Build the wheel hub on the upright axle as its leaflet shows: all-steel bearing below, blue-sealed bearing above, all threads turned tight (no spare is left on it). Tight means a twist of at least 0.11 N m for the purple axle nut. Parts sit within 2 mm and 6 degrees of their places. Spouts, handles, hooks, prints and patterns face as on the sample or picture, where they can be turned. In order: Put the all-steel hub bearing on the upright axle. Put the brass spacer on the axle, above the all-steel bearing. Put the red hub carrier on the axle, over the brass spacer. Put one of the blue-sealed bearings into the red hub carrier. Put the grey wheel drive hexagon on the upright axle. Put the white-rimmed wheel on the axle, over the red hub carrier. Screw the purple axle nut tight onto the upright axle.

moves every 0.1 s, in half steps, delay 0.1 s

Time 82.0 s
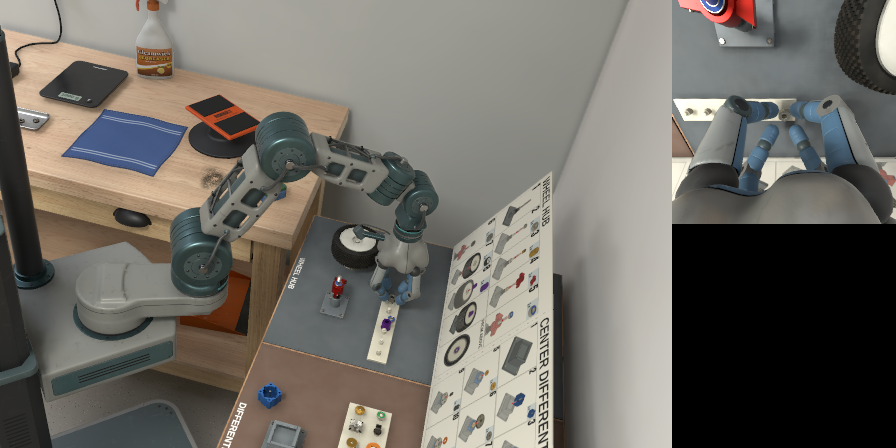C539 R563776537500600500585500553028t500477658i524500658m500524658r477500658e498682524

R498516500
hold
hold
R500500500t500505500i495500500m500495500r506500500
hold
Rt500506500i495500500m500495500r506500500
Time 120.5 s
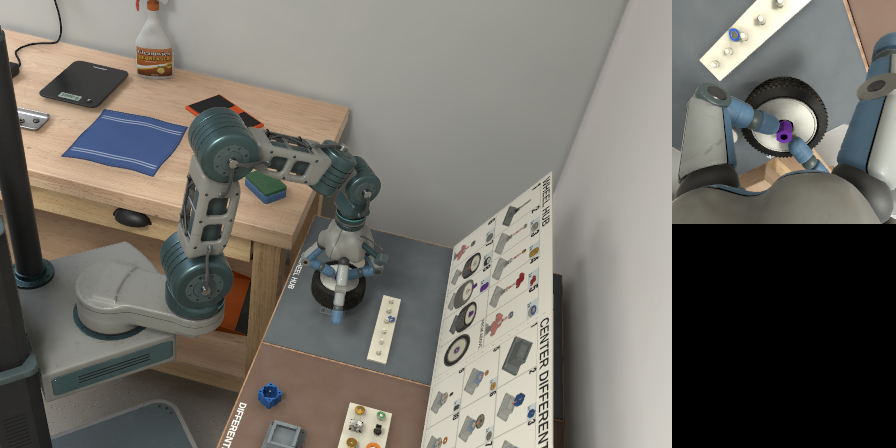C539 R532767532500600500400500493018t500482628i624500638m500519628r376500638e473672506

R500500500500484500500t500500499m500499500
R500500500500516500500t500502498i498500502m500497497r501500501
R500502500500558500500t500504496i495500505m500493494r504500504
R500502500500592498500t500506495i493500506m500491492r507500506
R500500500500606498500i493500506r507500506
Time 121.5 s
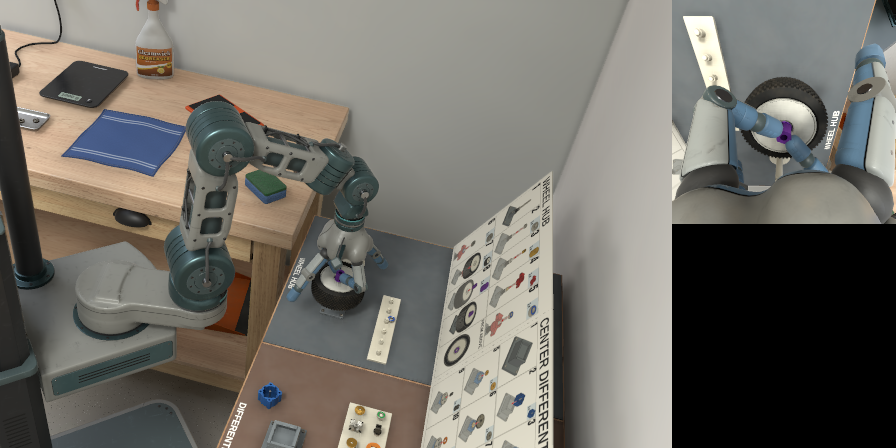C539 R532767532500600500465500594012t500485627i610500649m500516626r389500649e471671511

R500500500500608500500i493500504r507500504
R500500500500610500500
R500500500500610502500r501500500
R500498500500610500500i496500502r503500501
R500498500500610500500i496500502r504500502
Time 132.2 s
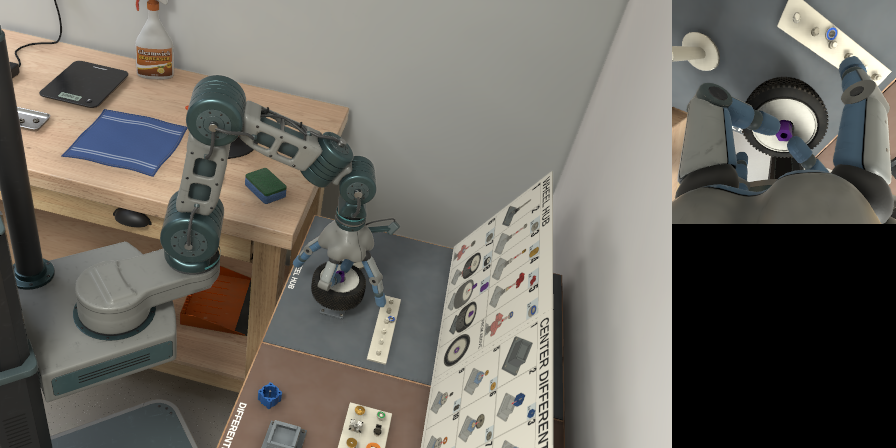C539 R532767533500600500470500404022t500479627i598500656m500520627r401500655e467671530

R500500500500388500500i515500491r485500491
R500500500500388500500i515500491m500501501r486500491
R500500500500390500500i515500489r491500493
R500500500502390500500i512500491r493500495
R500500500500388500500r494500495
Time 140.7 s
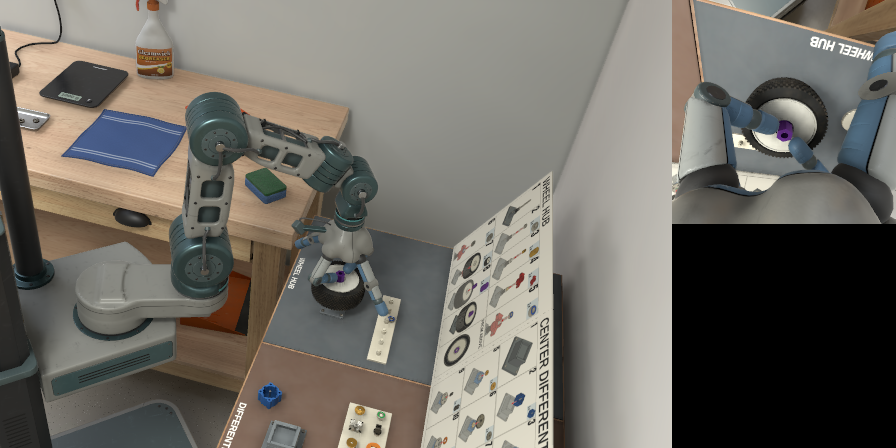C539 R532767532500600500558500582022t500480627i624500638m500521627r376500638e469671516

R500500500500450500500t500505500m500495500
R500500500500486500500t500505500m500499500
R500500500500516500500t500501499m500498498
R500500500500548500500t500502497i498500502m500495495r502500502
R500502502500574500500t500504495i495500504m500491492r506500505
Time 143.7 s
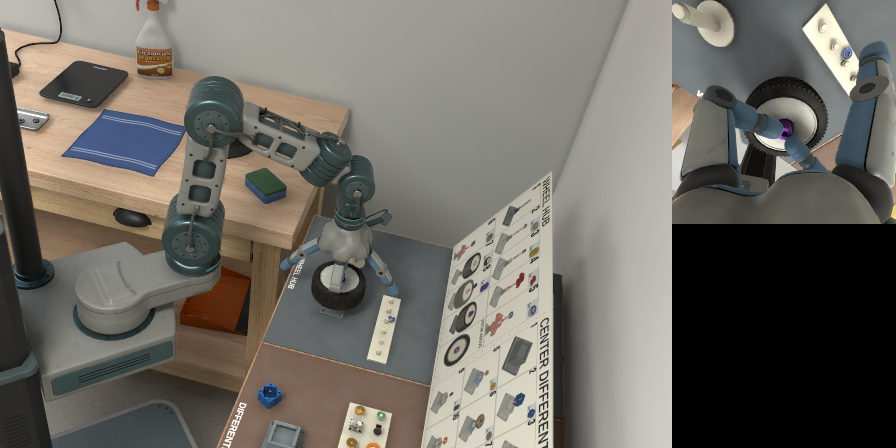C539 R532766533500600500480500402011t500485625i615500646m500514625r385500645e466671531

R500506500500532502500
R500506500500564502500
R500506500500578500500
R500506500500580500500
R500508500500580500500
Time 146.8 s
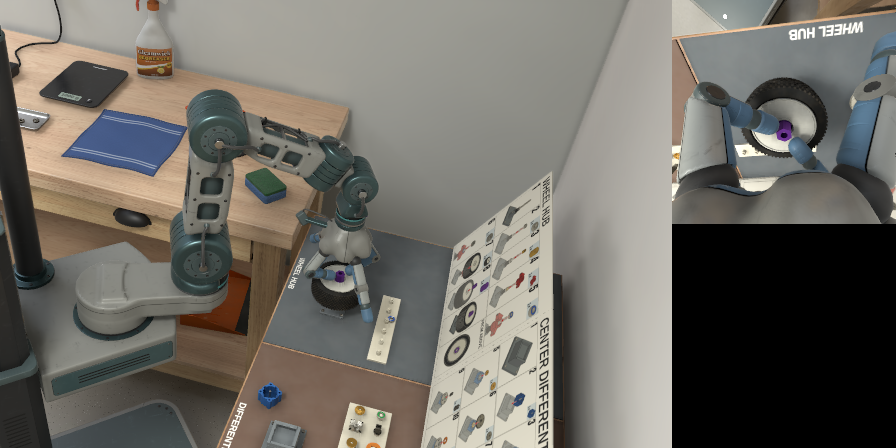C539 R532767533500600500579500561023t500479627i624500638m500521627r376500638e469671517

R500498500500418500500
R500500500500450500500
R500500500500486500500t500505500m500501500
R500500500500516500500t500501499m500499499
R500500500500548500500t500502498i496500504m500495496r503500503
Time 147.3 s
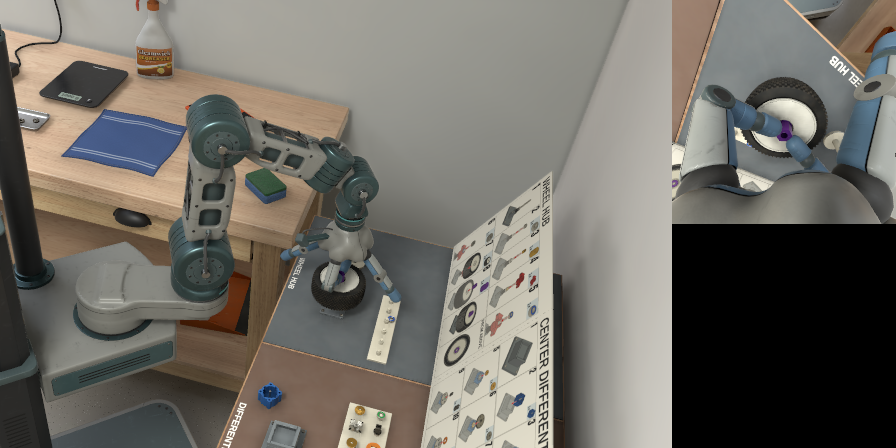C539 R532767532500600500541500591015t500485627i624500638m500518628r376500638e469671515

R502502502500572500500t500503496i493500506m500491493r506500506
R500502500500586500500t500504496m500491493r507500506e500500510
R500502500500588500500t500505496i493500505r508500506
R498502502500588500500t500504497i493500505m500494496r507500506
R498502504500588500500i493500505m500495497r507500505
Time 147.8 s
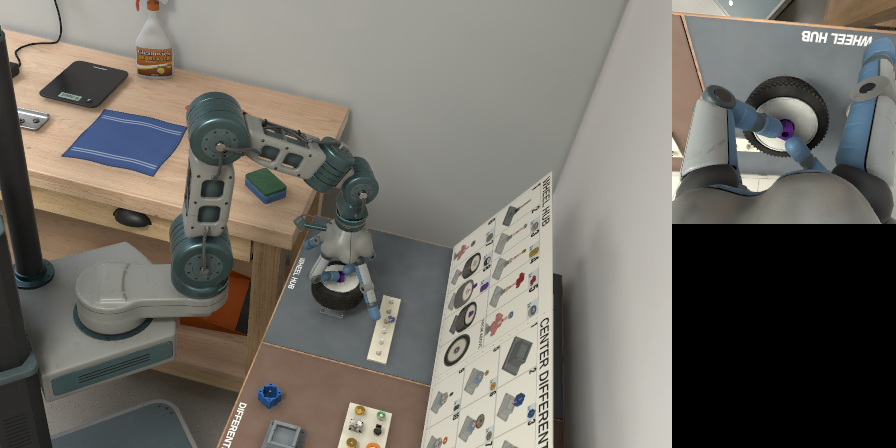C539 R533767532500600500589500545011t500485626i616500645m500515625r384500645e468671518

R498502502500588500500t500503498i493500505m500496498r507500505
R500502500500584502500t500501500i493500505m500498500r503500502
R500504500500576502500t500501500i495500503m500499501
R500506502500562500500t500501500i499500500m500499501r499500499
R500506504498536500500i504500497r498500498
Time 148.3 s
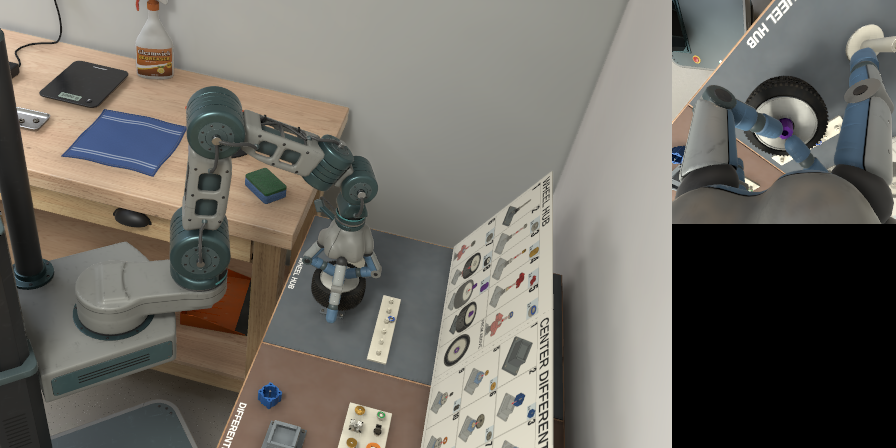C539 R532766532500600501596500473012t500485626i607500651m500515625r390500649e467671522

hold
Ri505500497r498500498
hold
hold
R502506502500536500500i502500499r498500499
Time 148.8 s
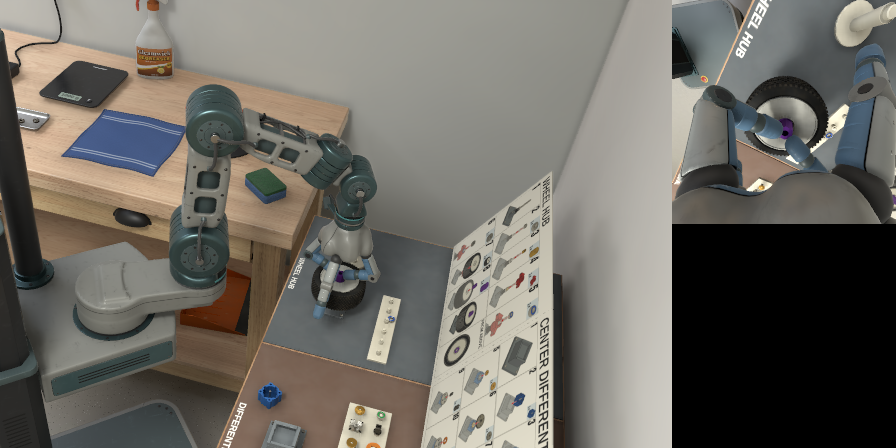C539 R532766532500600500593500463012t500485625i613500647m500515626r388500647e467671523

R502506502500576500500i502500498r497500499
R502506502500594500500i502500498
R500506500500596500500r498500499
R500506500500596500500r498500498
R500506500500596500500r496500497
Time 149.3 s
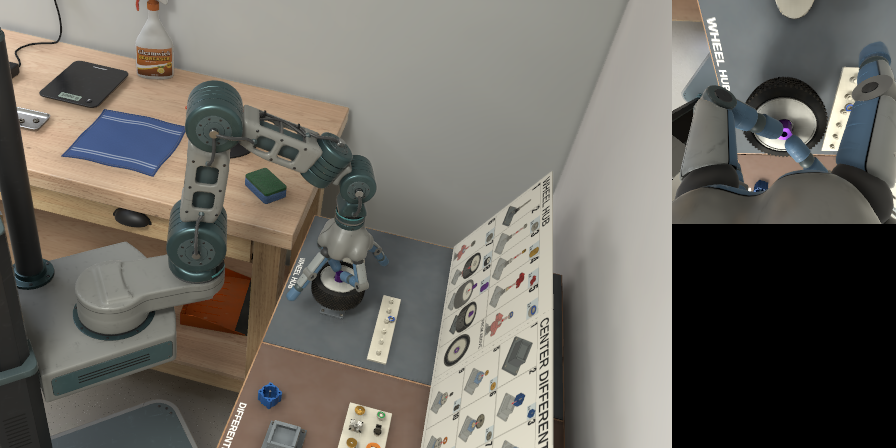C539 R532766533501600500540500408012t500485625i615500645m500515625r384500645e467671527

R500508500500596502500
R498508500500590502500i501500500r499500499
R498506500500558500500r499500499
hold
R500506500500504500500r501500501
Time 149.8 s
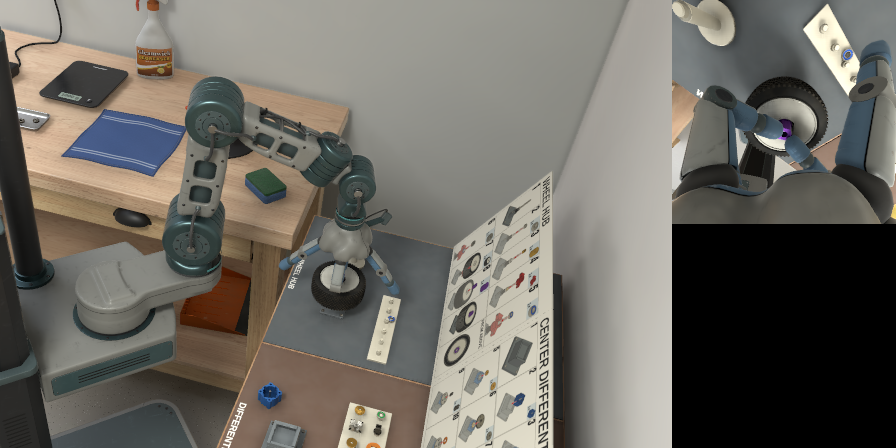C539 R532766533500600500480500402011t500485625i616500645m500515625r381500643e467671530

Ri501500499r503500502
hold
R500504500m500500501r501500500
R500502500i500500501m500500499r498500498
Rt500498500m500502500r497500498
Rt500495500m500504500r499500499
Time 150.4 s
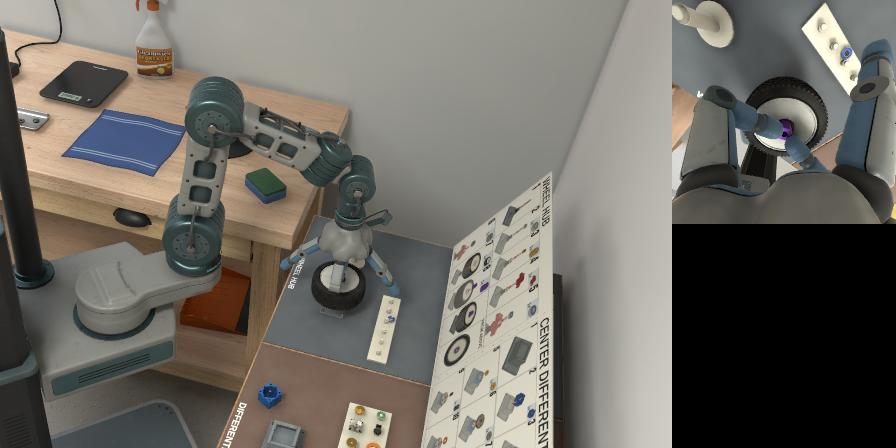C539 R532766533500600500479500402011t500485625i617500644m500515625r383500644e467671530

R500504498t500494500m500505500r499500500
R500504498t500496500
R500504500t500497501i504500497m500503501r497500498
Rt500498502i506500495m500503502r496500497
R500502500r496500496
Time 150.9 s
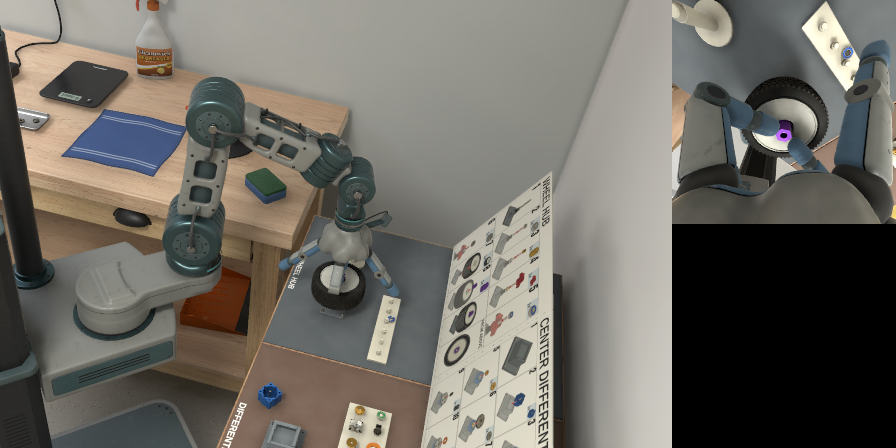C539 R532767532500600500480500402022t500479626i618500644m500520625r380500642e467671530

Rt500504501i505500495m500497502r496500496
hold
Rt500505500m500496501
Rt500505500m500495500
Rt500500501m500495500
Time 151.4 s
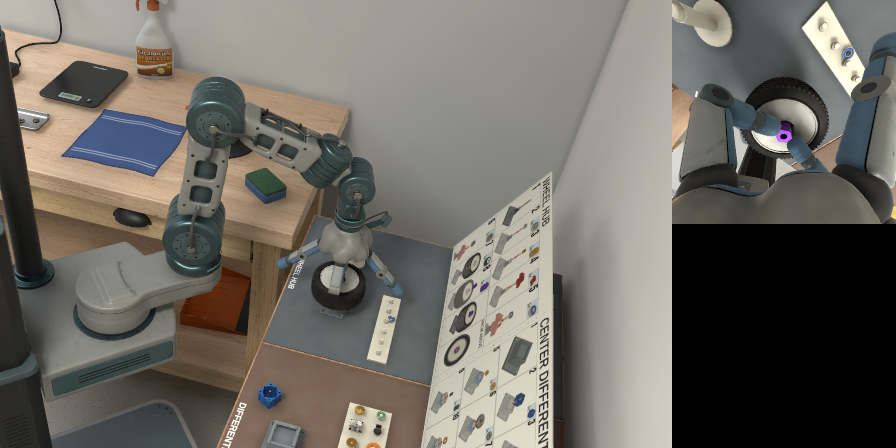C539 R532767532500600500480500402016t500483627i623500639m500518627r376500638e467671530

Rt500499500m500495500
Rt500502498i499500500m500497497r501500501
Rt500506495i496500503m500494493r504500504
R500502502500502500500t500508494i493500506m500492491r507500506
R500500500500512500500i493500505r507500506
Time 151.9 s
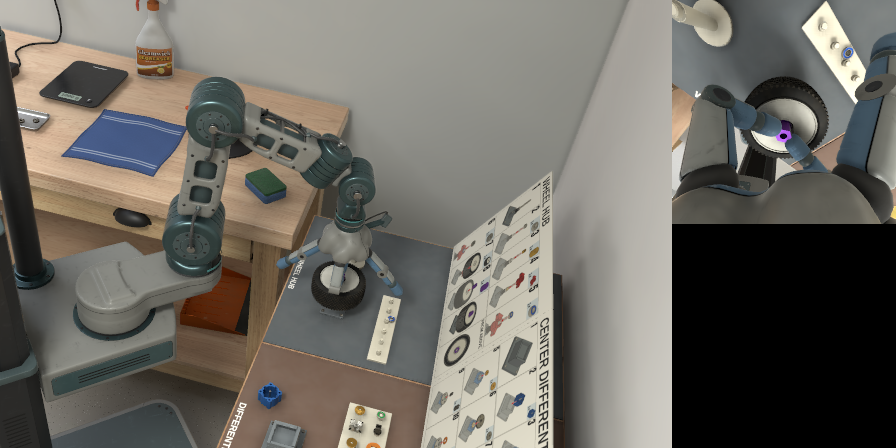C539 R532767532500600500480500402012t500484627i621500640m500515627r378500640e467671530

R500498500500522500500i493500505m500491492r507500506
R500498500500532500500i493500505r507500505
R500498500500538500500i493500505r507500505
R500500500500526500500i493500505r506500504
Ri493500505r507500505
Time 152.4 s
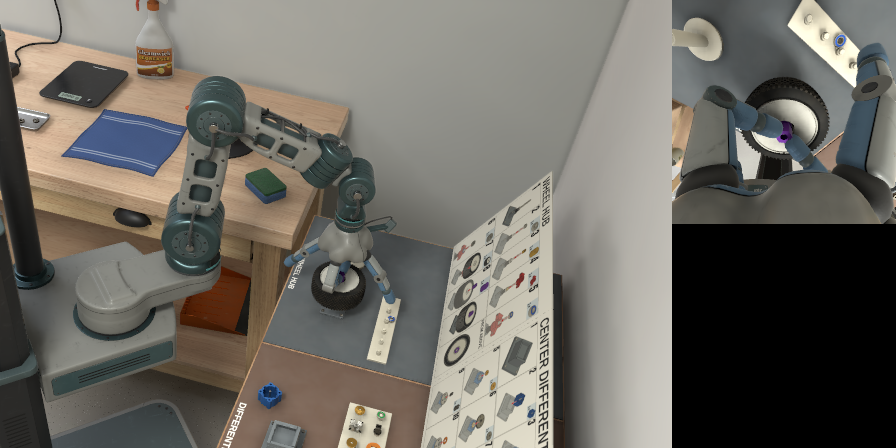C539 R532768533500600500457500410012t500485627i611500648m500515627r388500648e467672531

Ri493500504r507500504
Ri492500504r505500503
R500498500500502500500i493500504r501500500
Rt500503498i499500501m500495496
Rt500500499i504500498m500500499r498500499
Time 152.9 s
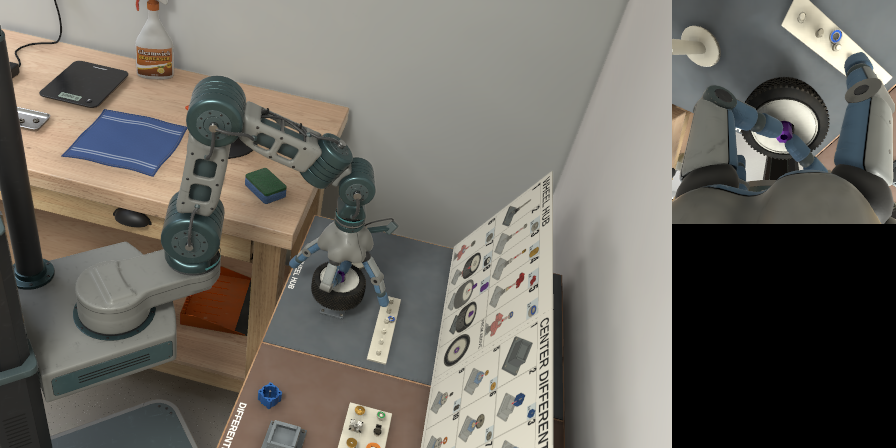C539 R532768533500600500456500410012t500485627i601500654m500515627r395500652e467672531

R500498500500500500500t500498500i505500497m500502500
Rt500496500m500504500
R500488500t500490500i507500496m500510500r495500497
R500472500t500486500i511500493m500515499r489500492
R496450496t500490500i514500490m500511500r489500492
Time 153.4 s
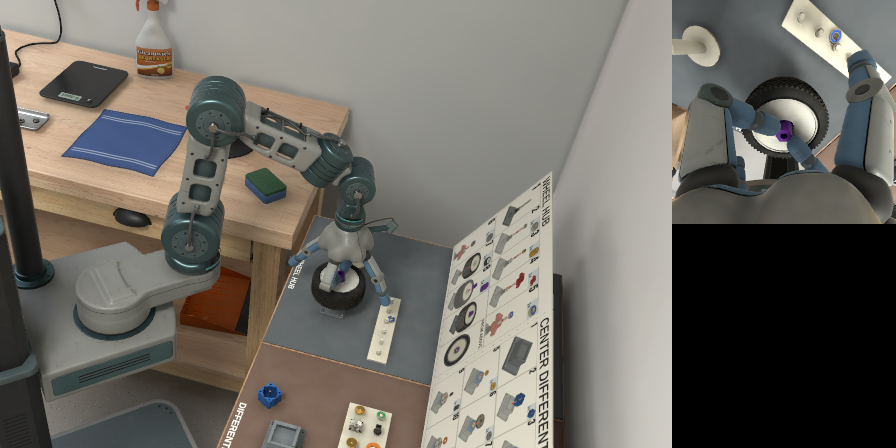C539 R532766533500600500456500410026t500477627i608500650m500522627r391500650e466671531

R490426490t500496500i512500491m500505500r488500491
R485414483i509500493r492500493
R481414477t500501500i506500495r494500495
R483430479
R489450483r498500498
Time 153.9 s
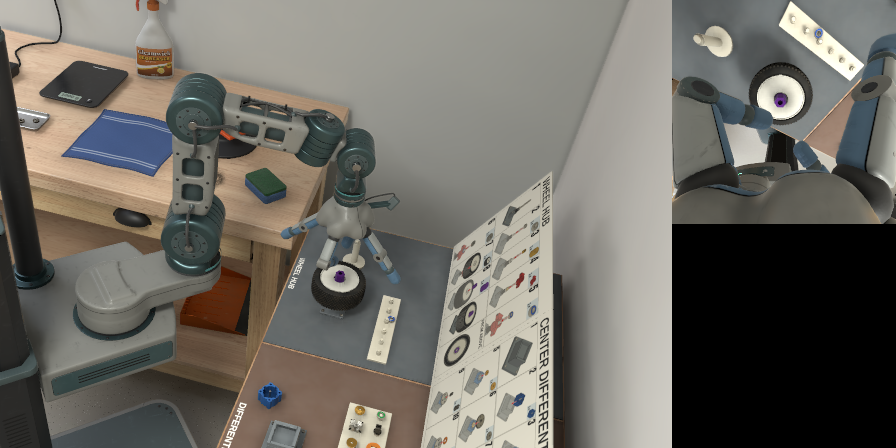C539 R529746529501600500456500410041t500470628i623500639m500530627r378500640e457671530

R492470492
R496488496
hold
hold
hold
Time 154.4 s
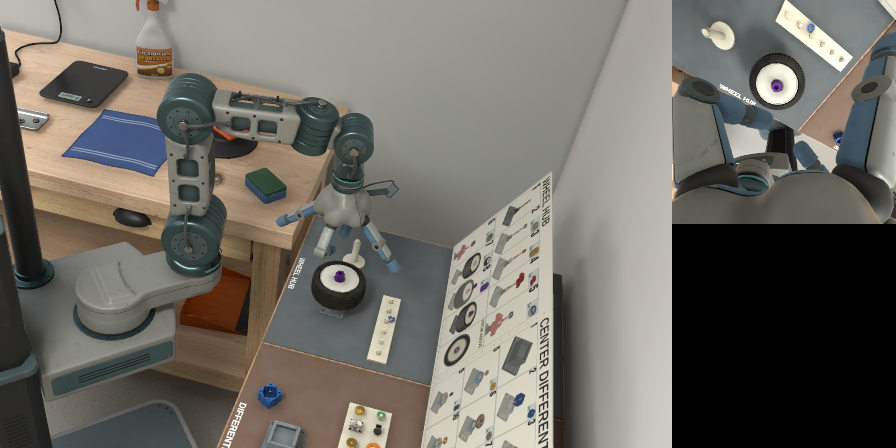C539 R528741527500600500456500410040t500470628i624500639m500530627r376500638e456671530

hold
hold
hold
hold
hold
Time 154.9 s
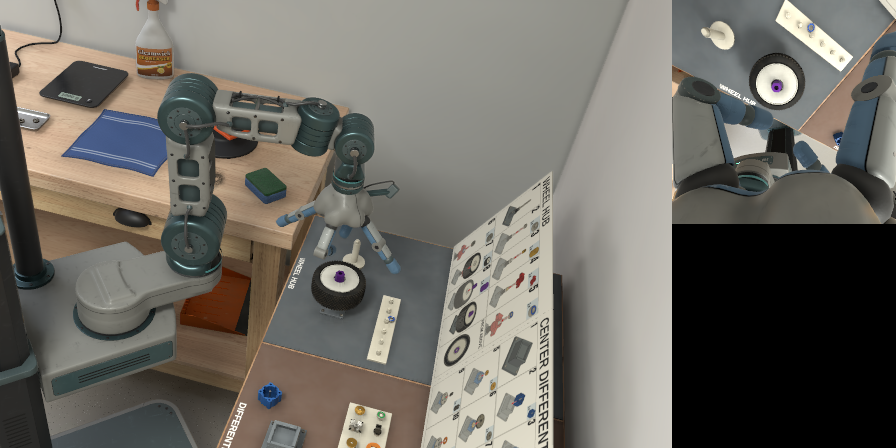C539 R528741527500600500456500410040t500470628i624500639m500530627r376500638e456671530

hold
hold
hold
hold
hold
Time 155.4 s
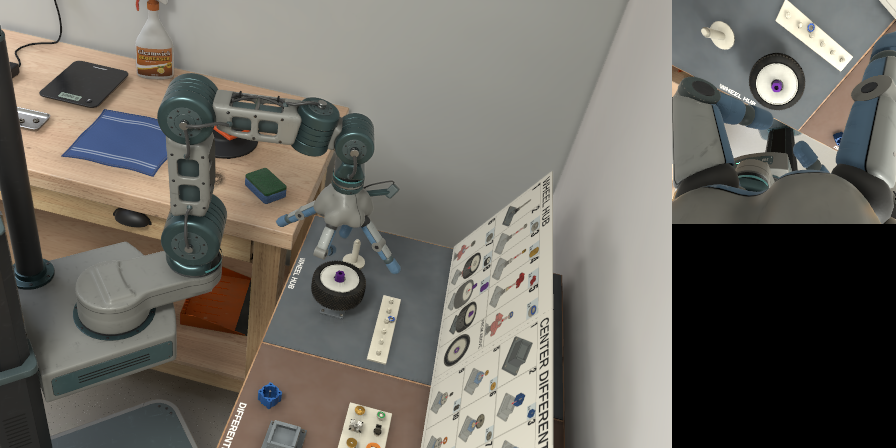C539 R528741527500600500456500410040t500470628i624500639m500530627r376500638e456671530

done
